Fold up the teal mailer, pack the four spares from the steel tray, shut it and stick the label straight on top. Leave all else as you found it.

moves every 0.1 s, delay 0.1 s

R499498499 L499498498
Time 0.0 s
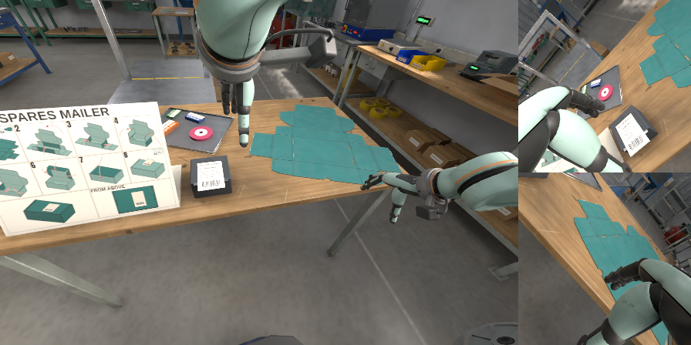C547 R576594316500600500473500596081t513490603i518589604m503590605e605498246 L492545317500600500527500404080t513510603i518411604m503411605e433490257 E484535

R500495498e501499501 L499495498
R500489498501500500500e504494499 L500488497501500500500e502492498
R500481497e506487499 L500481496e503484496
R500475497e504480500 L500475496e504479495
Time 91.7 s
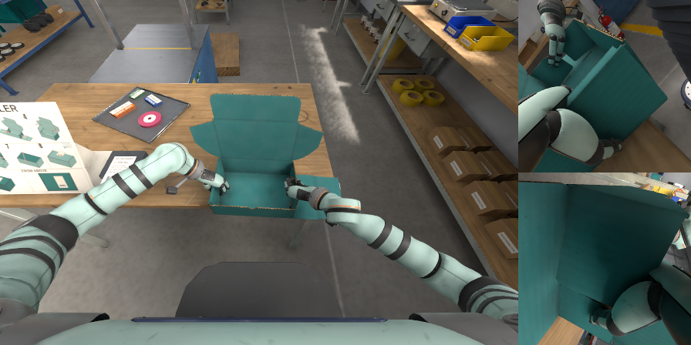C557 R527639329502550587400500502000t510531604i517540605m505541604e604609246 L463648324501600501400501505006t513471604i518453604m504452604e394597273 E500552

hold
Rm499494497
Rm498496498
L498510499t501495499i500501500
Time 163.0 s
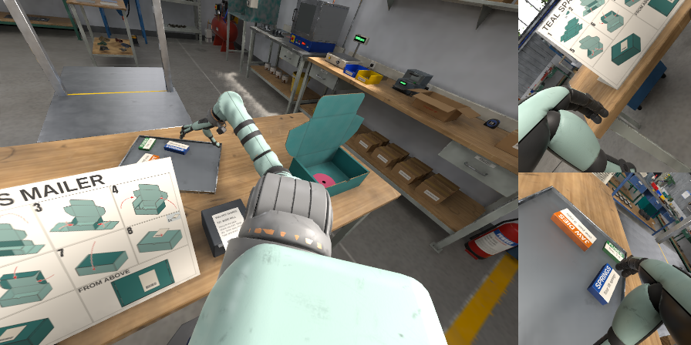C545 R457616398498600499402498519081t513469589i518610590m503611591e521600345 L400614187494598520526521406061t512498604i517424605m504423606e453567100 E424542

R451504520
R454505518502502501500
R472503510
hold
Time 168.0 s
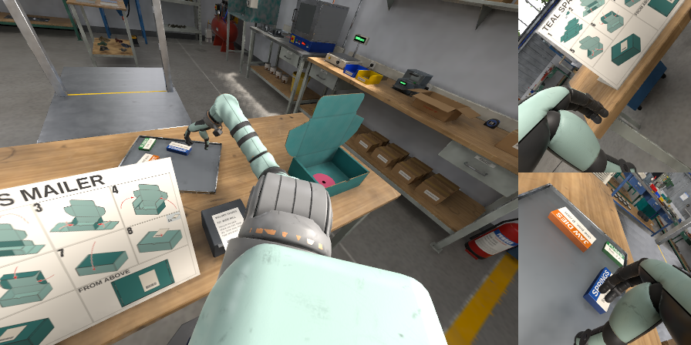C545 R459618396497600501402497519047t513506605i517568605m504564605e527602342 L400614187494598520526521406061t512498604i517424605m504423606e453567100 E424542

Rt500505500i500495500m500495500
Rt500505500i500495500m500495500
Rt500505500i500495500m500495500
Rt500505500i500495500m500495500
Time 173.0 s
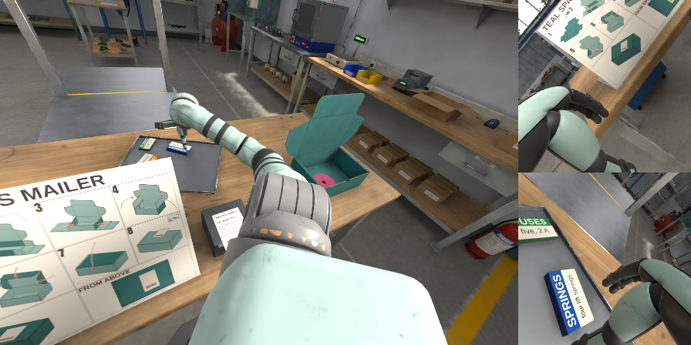C545 R445618402499600501475499597073t513497605i518582605m503583605e518592350 L400614187494598520526521406061t512498604i517424605m504423606e453567100 E424542

R493499503500519500500
R493498503500519500500
R492498503500519499500
R492498503500519499500
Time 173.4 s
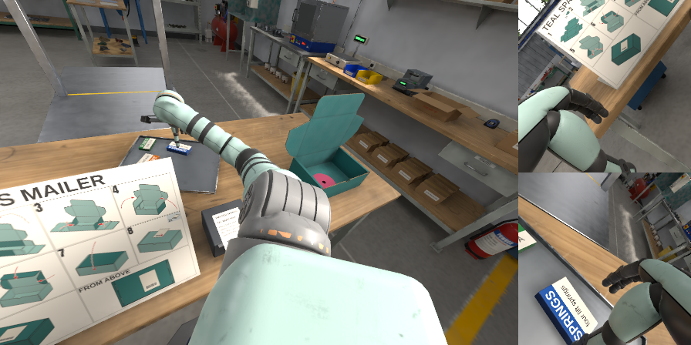C545 R441618404500600500505500600073t513497605i518582605m503583605e506593349 L400614187494598520526521406061t512498604i517424605m504423606e453567100 E424542

R492499503500518500500
R495498501501512500500
R499498500501505500500
hold
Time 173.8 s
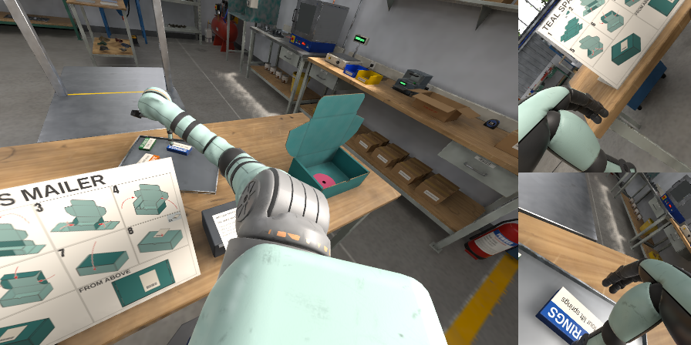C545 R439618405500600500524500597073t513497605i518582605m503583605e498593347 L400615187494598520526521406061t512498604i517424605m504423606e454567100 E424542

hold
R503509499500498500500t500501500i500499500m500499500
R504519499500497500500t500505500i500495500m500495500
R503520500500497500500m500495500
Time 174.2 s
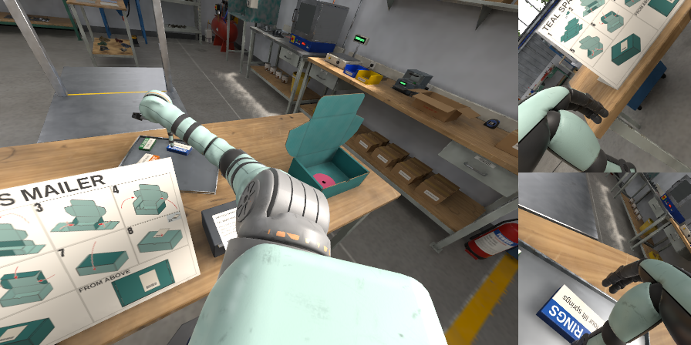C545 R439623405500600500522500598069t513499605i518580605m503581605e499594347 L400615187494598520526521406061t512498604i517424605m504423606e454567100 E424542

R501516500t500504500i500496500m500495500
R501514499t500504500i500495500m500495500
R501513499t500504500i500495500m500495500
R501507499t500504500i500495500m500495500
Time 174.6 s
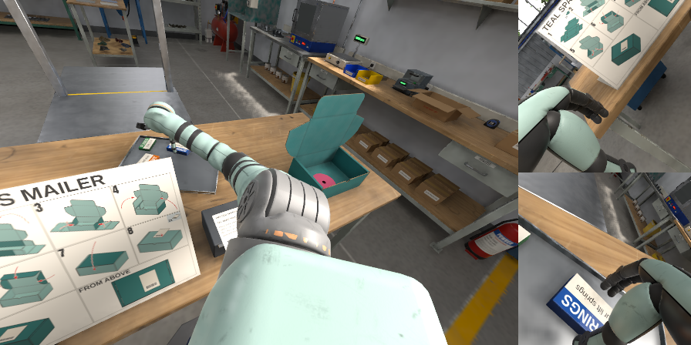C545 R439630405500600500520500598057t513504605i518574605m504574605e500596346 L400614187494598520526521406061t512498604i517424605m504423606e454567100 E424542

Rt500504500i500495500m500495500
Rt500504500i500495500m500495500
Rt500504500i500495500m500495500
Rt500504500i500495500m500495500
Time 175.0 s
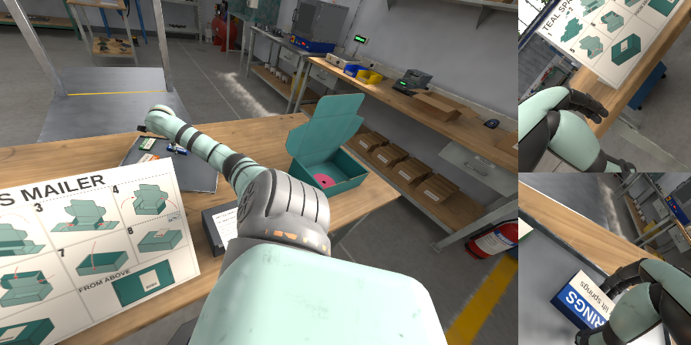C545 R439631405500600500520500598047t513508605i518568605m504568605e501596346 L400614187494598520526521406061t512498604i517424605m504423606e454567100 E424542

Rt500504500i500495500m500495500
Rt500504500i500495500m500495500
Rt500501500i500499500m499500500
Rt500507499i500497499m500499499
Rt500512499i500494499m500498499
Rt501515498i500491499m500496499
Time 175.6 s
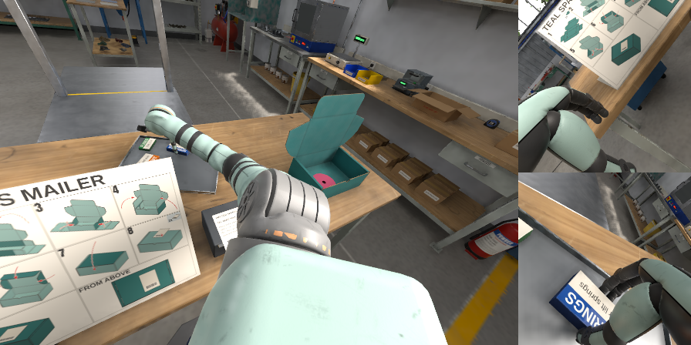C545 R439631405500600500520500598042t513511605i518565605m503565605e501596346 L400614187494598520526521406061t512498604i517424605m504423606e454567100 E424542

Rt501513498
R501497500t501514498i500490498m500494499
R501488500
R503479499500499500500
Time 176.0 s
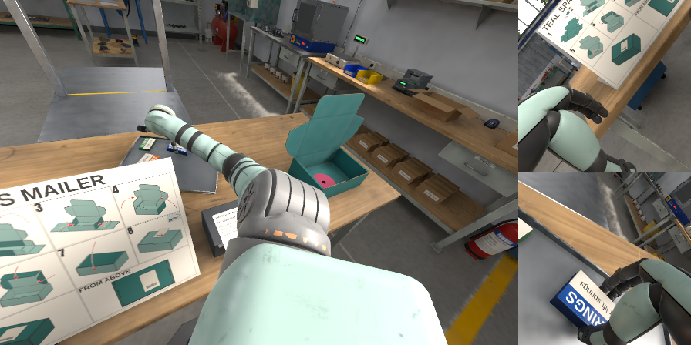C545 R439630405500600500520500598040t513511604i518564605m503565605e500596346 L400614187494598520526521406061t512498604i517424605m504423606e454567100 E424542

R513478495500493500500
R525480491500485500500
R532484488500482500500e548498506
R534488486499481500500
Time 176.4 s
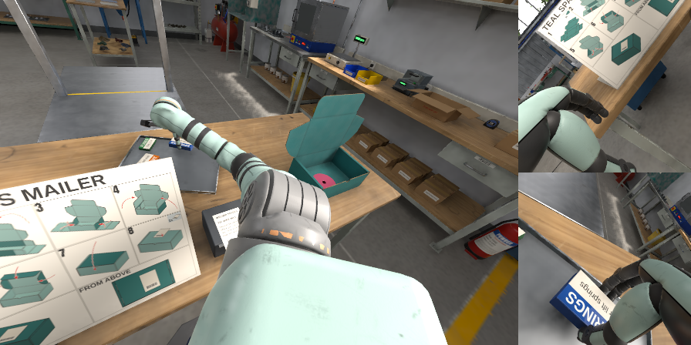C545 R447622402500600501505499600040t513511604i518564605m503564605e515596348 L400615187494598520526521406061t512498604i517424605m504423606e454567100 E424542

R533490486499481500500
R532491485499481499500
R533493484499481499500
R533494484499481500500
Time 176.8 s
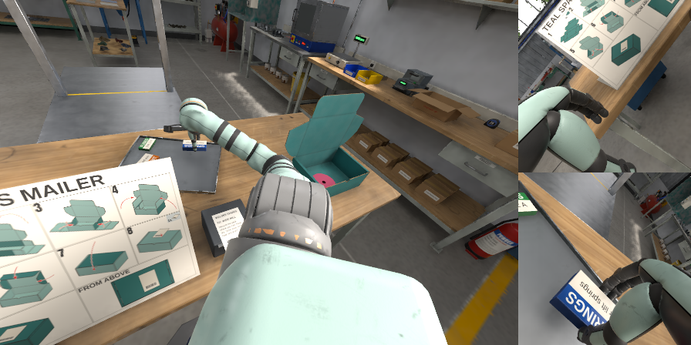C545 R460618396500600501476499597040t513511604i518564605m503564605e536594346 L400614187494598520526521406061t512498604i517424605m504423606e453567100 E424542

R533494484500481500500
R534495484500481500500
R534496484499481500500
R533496484499481499500
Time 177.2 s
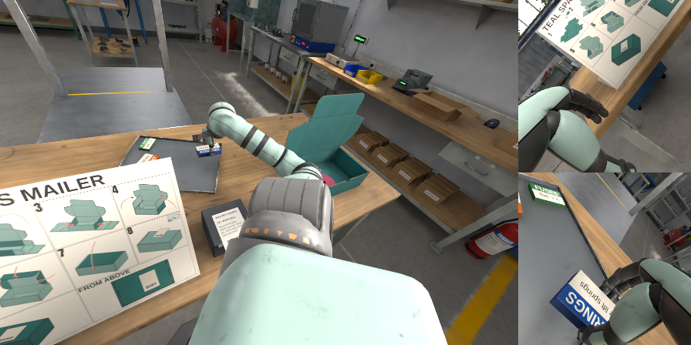C545 R475616389499600501449499586040t513511604i518564605m503564605e554593338 L400614187494598520526521406061t512498604i517424605m504423606e453568101 E424542

R533496484500481499500e531500477
R534496484500481500500e529501475
R534497484499481500500e527499476
R533497483499481500500
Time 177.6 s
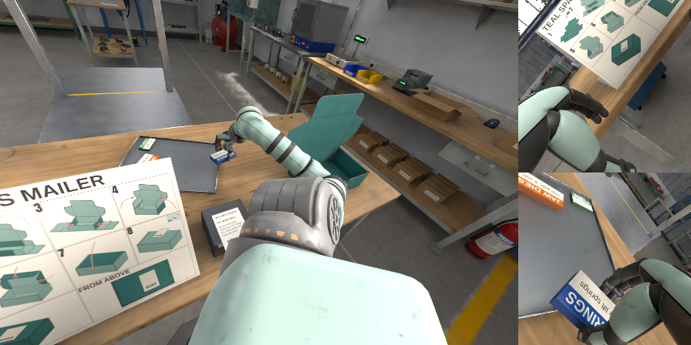C545 R489615382500600501427499568040t513511604i518564605m503564605e567593327 L400614187494598520526521406061t512498604i517424605m504423606e453568101 E424542

R533497484499482500500
R534498484500481500500
R533498483500481500500
R533498483499481500500e516495479
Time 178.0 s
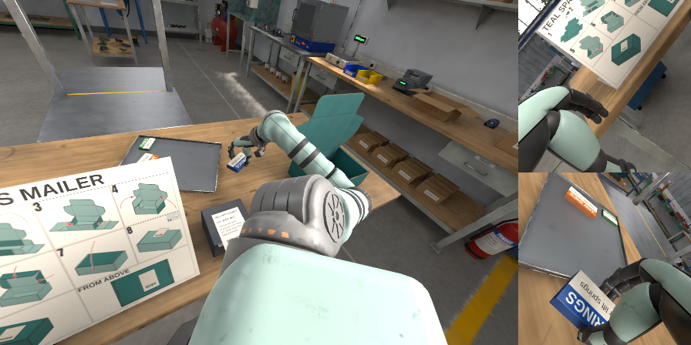C545 R503614374499600501410499544040t513511604i518564605m503564605e577591317 L400614187494598520526521406061t512498604i517424605m504423606e453567101 E424542

R534498483499481500500e514494480
R534497484499482499500e515491481
R539493486499488499500e516488479
R544489488
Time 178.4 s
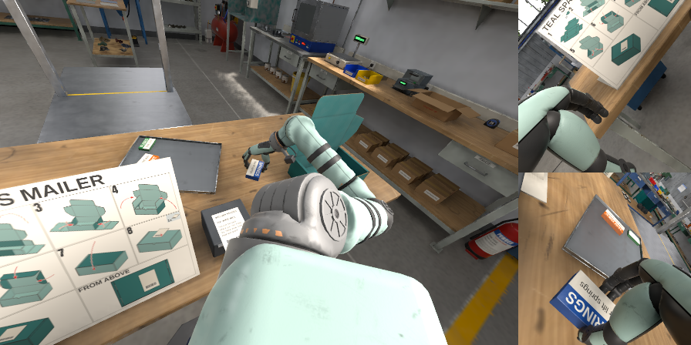C545 R517613367500600501402500519040t513511604i518564605m503564605e583588307 L400615187494598520526521406061t512498604i517424605m504423606e453568101 E424542

R548485492499502500500
R552484496499505500500
R553485502500506500500e508493481
R553487508500506500500e503499489
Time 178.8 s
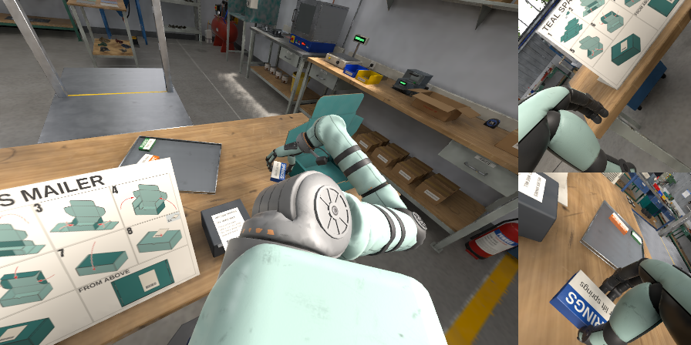C545 R539607364500600500402499522040t513511604i518564605m503564605e589582297 L400615187494598520526521406061t512498604i517424605m504423606e453568101 E424542

R551490514499506500500e503493499
R550493519499506499500e503489506
R548496521500506499500e498498512
R545497520500506499500e496501515
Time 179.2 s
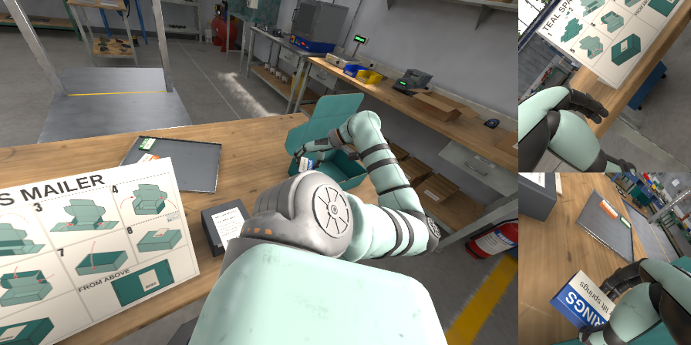C545 R561603371499600500405499530040t513511604i518564605m503564605e589580298 L400615187494598520526521406061t512498604i517424605m504423606e453568101 E424542

R542502518500506499500e498496513
R540508516500507499500e498496511
R536517513501507499500e495505509
R530526509501506499500e493512510
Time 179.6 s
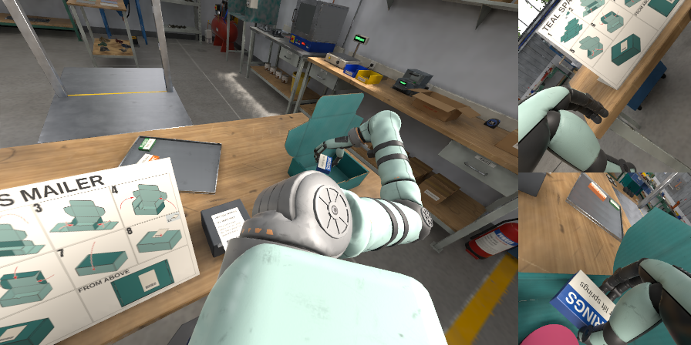C545 R579606378498600500408499539040t513511604i518564605m503564605e588580304 L399615187494598520526521406061t512498604i517424605m504423606e452568101 E424542

R518535506500506499500
R508538503500506498500
R503530500
R500519499
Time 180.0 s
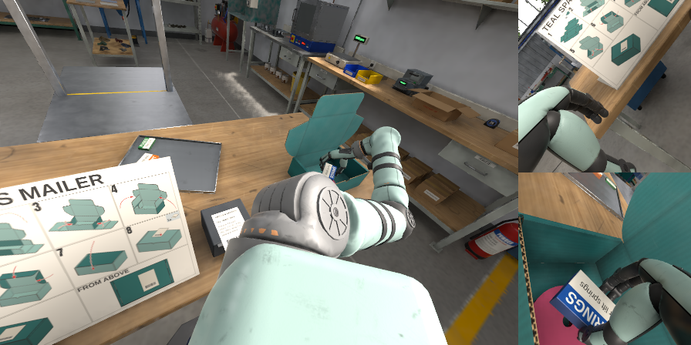C545 R586621380499600500411499546040t513511604i518564605m503564605e584587305 L400614187494598520526521406061t512498604i517424605m504423606e453567101 E424542

R500513499
R500511500
R500507500
hold
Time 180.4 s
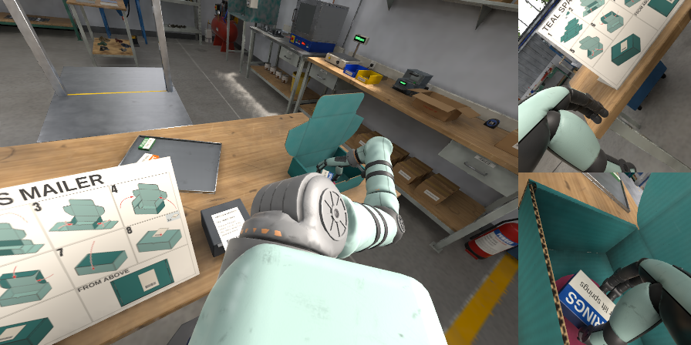C545 R586627380500600500411500546040t513511604i518564605m503564605e583590305 L400614187494598520526521406061t512498604i517424605m504423606e453567101 E424542

hold
hold
Rt501507499i499495499m501497499
Rt500501500i500499500m500499500
Rt500499500i500501500m500501500
